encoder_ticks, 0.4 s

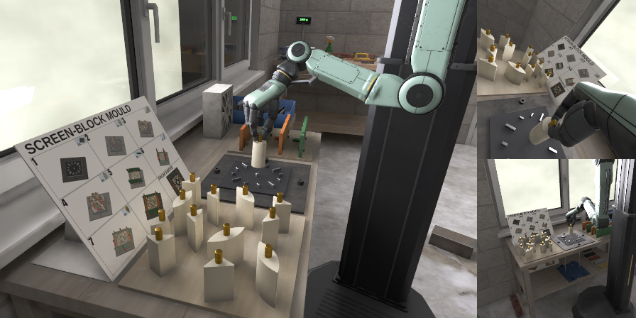R joints 91 -8 115 34 -85 -55, 202 -375 153, 5 -3 -100, 85 -53 5, 0, tips 19 42 148, 22 68 150, 8 54 76, -14 51 67. Torso joints 765. Base. Camera 1012 54 466, -78 -48 -40, -53 84 2
3079,1961,3354,2430,1086,1424,0,19,42,148,22,68,150,8,54,76,-14,51,67,765,0,0,2048

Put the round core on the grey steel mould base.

3075,1963,3317,2424,1113,1409,0,22,60,142,25,50,143,8,53,76,-14,51,67,765,0,0,2048
